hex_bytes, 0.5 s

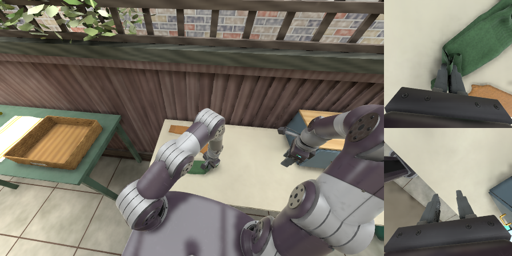R 422 566 281, 0 100 0, 58 0 81, 38. L 106 837 372, -7 100 -3, -63 -2 77, 10. Base. Camera 1667, 0 77 64, 100 0 0

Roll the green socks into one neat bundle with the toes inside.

8037F77FB8008008009788D28FA6E0C2779E6A6F22800800800
